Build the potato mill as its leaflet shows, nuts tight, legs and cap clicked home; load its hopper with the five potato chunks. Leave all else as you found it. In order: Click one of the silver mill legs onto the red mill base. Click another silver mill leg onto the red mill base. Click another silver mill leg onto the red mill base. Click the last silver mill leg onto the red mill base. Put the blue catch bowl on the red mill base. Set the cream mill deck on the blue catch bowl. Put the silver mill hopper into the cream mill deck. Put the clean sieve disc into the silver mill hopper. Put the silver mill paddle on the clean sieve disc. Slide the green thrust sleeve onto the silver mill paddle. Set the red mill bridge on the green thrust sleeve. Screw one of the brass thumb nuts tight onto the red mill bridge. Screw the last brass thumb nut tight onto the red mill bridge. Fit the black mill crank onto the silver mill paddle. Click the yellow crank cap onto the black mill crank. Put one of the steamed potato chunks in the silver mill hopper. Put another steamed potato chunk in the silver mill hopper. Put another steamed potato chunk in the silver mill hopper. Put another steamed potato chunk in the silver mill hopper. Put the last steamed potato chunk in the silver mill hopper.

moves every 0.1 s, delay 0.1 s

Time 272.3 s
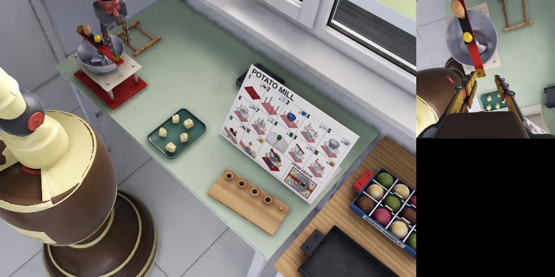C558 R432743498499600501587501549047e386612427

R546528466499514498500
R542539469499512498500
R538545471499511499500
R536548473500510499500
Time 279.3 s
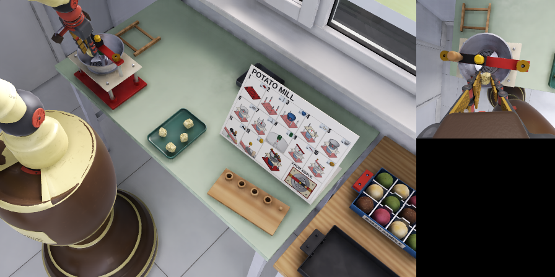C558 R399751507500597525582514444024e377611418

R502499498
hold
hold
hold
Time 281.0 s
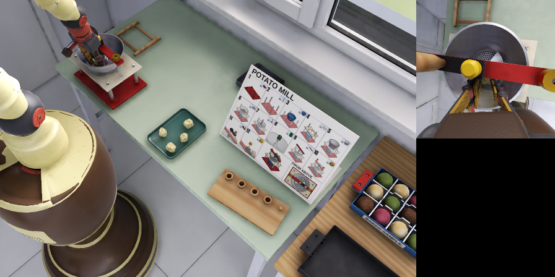C558 R399771512500597525582514444024e382618437

R500499499500500500509
hold
hold
hold
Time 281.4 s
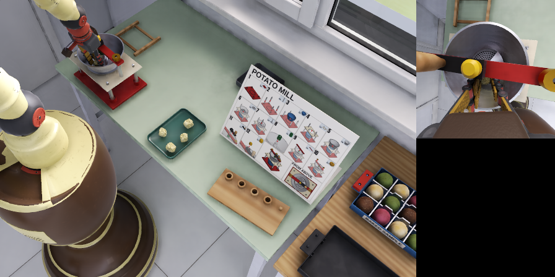C558 R399771512500597524582514444024e382618437

hold
hold
hold
hold
R501489497
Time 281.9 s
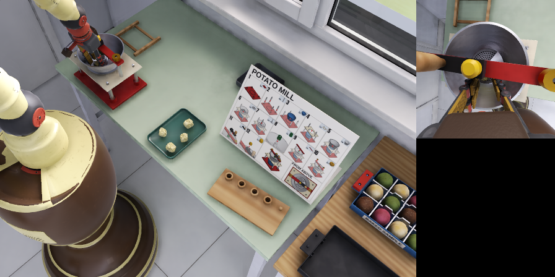C558 R399771512500597524582514444033e382618437

R501479494
R501464491
R501456487500500500517
R505453486
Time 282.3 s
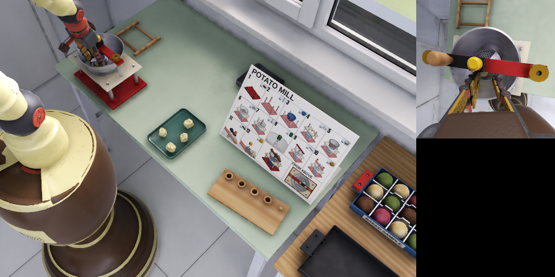C558 R399759509500597525582514444033e379613426

R510458483498500500500
R516467482
R522476480497500500500
R531485473496500500500
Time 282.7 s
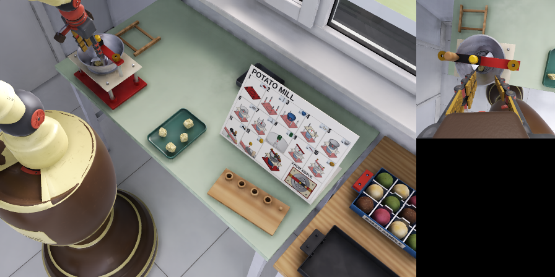C558 R404746502500597523582513444050e375610412

R540491466495500500500
R547498460494500500500
R550505458493500500500
R548516459493500499500
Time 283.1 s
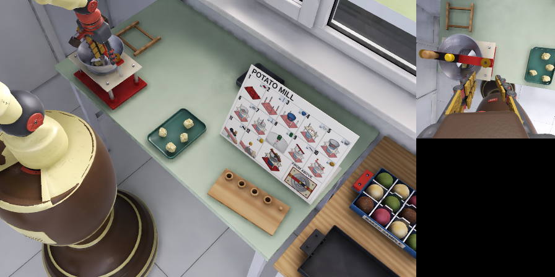C558 R422744487499599517582510444050e375610411

R545527462494500499500
R541537465495500499500
R538543467495500499500
R535547468495500498500
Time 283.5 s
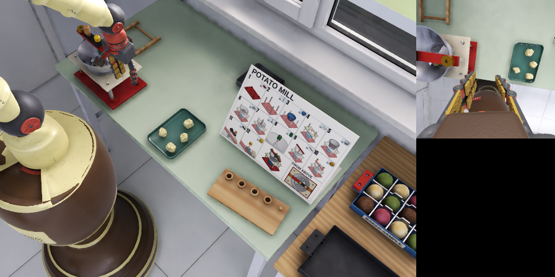C558 R438758473498599510582507443050e386613419

R535547468495500498500
R535547468495501498500
R535546469495501498500
R531543471496500498500
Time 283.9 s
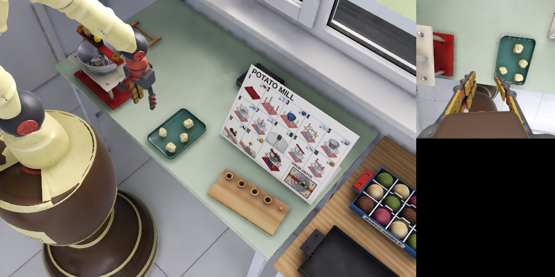C558 R452777461499600504582504442050e405620428

R527537475496500498500
R520527481497500498500
R513519487
R506509493499500499500
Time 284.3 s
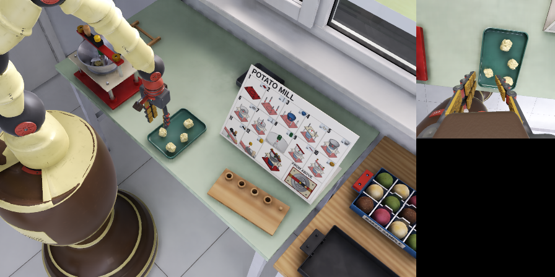C558 R461789453499600501582501443050e418628431

R501503497499500499500
hold
hold
hold
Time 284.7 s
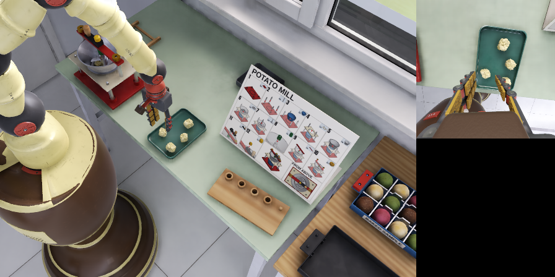C558 R462790453500600500582500443050e419628431

hold
hold
R498498499
hold
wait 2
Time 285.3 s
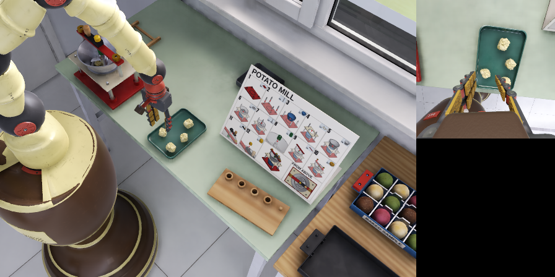C558 R461790452500600500582500443050e418628431

R499509500500500500496
R498520500
R498526499
R499522499500500500506
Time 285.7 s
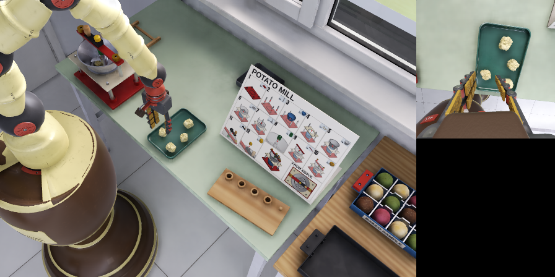C558 R461797453500600500582500443050e423633434

R499513499
R498504499
hold
R499498500501500499480
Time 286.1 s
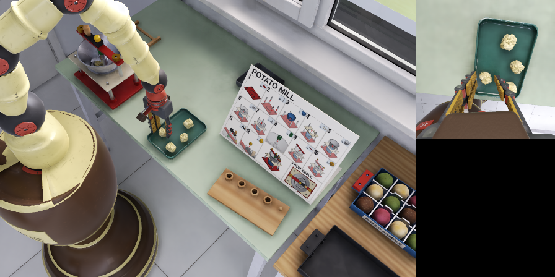C558 R461801452500600500582500443046e426635435

hold
R499499499500500500500
R499498499
hold
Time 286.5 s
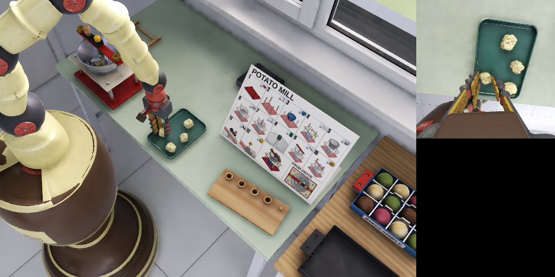C558 R461801452500600500582500443031e426635435

hold
R499498499500500500494
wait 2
R499499500
hold
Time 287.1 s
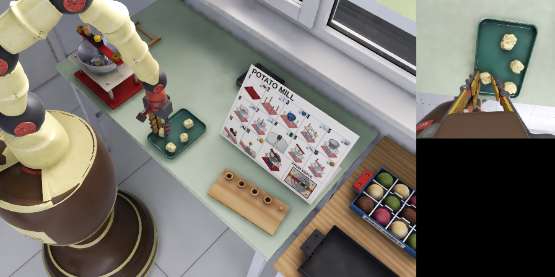C558 R461801452500600500582500443030e426635435

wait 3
R499489500
R498478500
R494466505501501500500
R485460510502501500500
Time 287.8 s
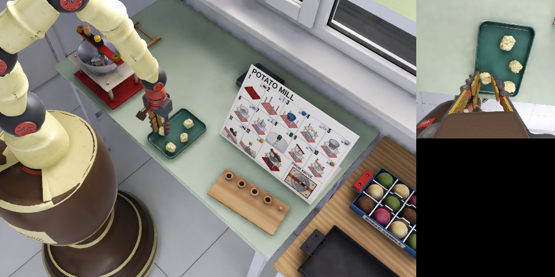C558 R461797453500600500582500443030e423633433

R477455518503502500500
R469453524504503501500
R465452528505503501500
R464451529505503501500
